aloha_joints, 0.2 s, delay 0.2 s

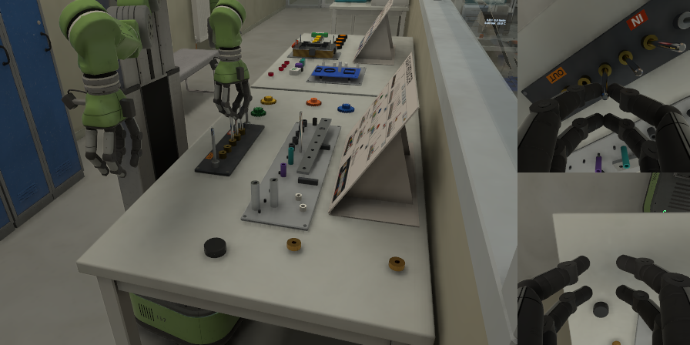R joints 59 -33 90 50 129 135 -30, 274 -516 166, 0 0 -100, -19 98 0, 26, tips 18 -21 147, 18 21 147, -18 21 147, -18 -21 147. L joints -55 -24 49 88 121 146 62, 276 -79 115, 2 -2 -100, 41 91 -1, 4, tips 18 11 146, 18 -9 147, -18 -6 146, -18 6 146. Torso joints 832. Base. Camera 848 -1028 544, -41 77 -49, 89 45 -3
[-0.958, -0.416, 0.861, 1.536, 2.109, 2.555, 1.079, 0.03, 0.018, 0.011, 0.146, 0.018, -0.009, 0.147, -0.018, -0.006, 0.146, -0.018, 0.006, 0.146, 1.023, -0.582, 1.575, 0.866, 2.260, 2.359, -0.530, 0.21, 0.018, -0.021, 0.147, 0.018, 0.021, 0.147, -0.018, 0.021, 0.147, -0.018, -0.021, 0.147, 0.832, 0.000, 0.000, 0.000]

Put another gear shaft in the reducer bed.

[-0.959, -0.397, 0.804, 1.550, 2.152, 2.501, 1.122, 0.00, 0.018, 0.006, 0.145, 0.018, -0.002, 0.144, -0.018, -0.001, 0.144, -0.018, 0.001, 0.144, 1.023, -0.582, 1.575, 0.866, 2.260, 2.359, -0.530, 0.21, 0.018, -0.021, 0.147, 0.018, 0.021, 0.147, -0.018, 0.021, 0.147, -0.018, -0.021, 0.147, 0.832, 0.000, 0.000, 0.000]
